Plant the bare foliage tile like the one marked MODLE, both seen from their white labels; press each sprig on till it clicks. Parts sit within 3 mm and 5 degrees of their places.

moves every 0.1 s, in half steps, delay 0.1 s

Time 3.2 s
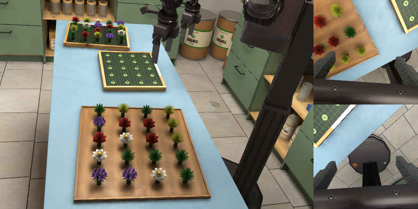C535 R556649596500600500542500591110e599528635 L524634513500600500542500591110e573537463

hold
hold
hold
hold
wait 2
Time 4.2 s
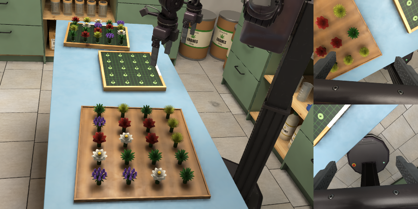C535 R561650601500600500542500591110e603526638 L522637506498600502545499589094e577539459

R570498563 L489526411508510511469e552504477
R575498568 L488526405506510511500
R575500570e554494560 L486528403506510511500
R571500569e557516581 L484530403506512513500
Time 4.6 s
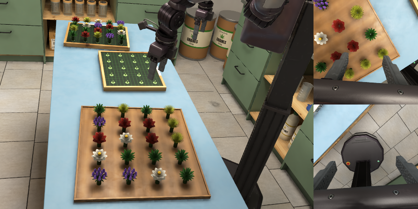C535 R576649615500600500542500591110e614523651 L518643485490599509552497586063e589539455

R562500560e554528587 L486528405506512513500
R552500548e545522563 L485528407506510511500
R537500534e533504525 L486532405506510511500
R523498520e520490499 L486536403508510513500
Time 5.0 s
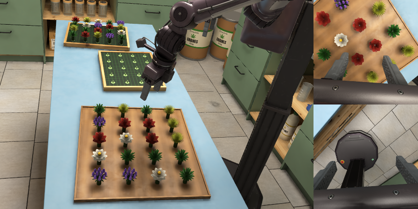C535 R588650626500600499542501591110e626527665 L515650464482597516559498580063e592541453

Re509490493 L486540405508510513500
R506498501 L485542409506510511500
R504500503 L486548417506510511500
L489554426506510513500
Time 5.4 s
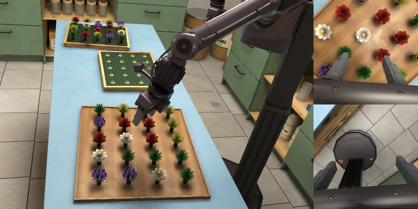C535 R589649627500600500542500591110e627525664 L511660443476594524566498575063e588549450

L493554438506510511500
L495550453505508509500
L496538469503504507500
L498524484501502504500
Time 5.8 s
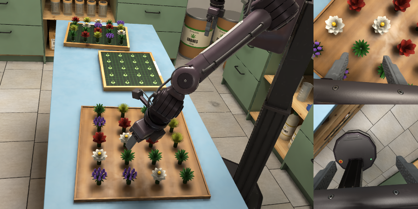C535 R589649627500600500542500591110e627525664 L509672432471591530571499571063e583560447

L501508494
L504500501
hold
hold
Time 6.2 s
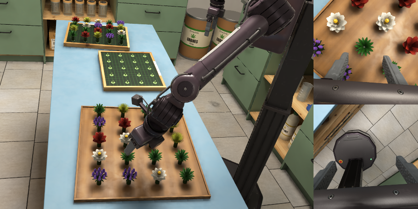C535 R589649627500600500542500591110e627525664 L509673431471591530571500570063e582561447

hold
hold
hold
R506500503e497494493 L504496501
hold
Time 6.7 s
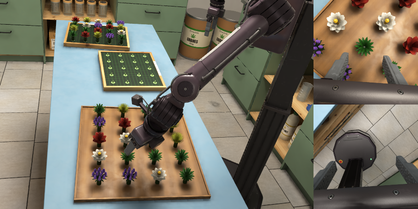C535 R589649627500600500542500591110e627525664 L509673431471591530571500570063e582561447

hold
hold
L497508506
L492522511
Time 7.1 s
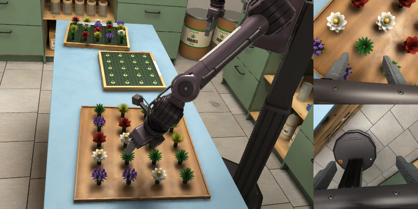C535 R589649627500600500542500591110e627525663 L508674431471591530571500570063e582562447

L486540516
L479552517
L483552518
L490544513
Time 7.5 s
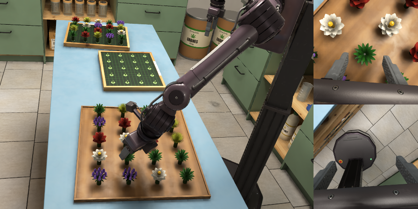C535 R589649627500600500542500591110e627525663 L504684434471591530571500570063e577570447

L495530507
L499516506
L503506505
hold
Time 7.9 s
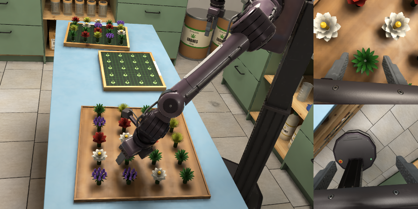C535 R589649627500600500542500591110e627525663 L503689436471591530571500570063e575574447

hold
L502498500500500500470
hold
hold
hold
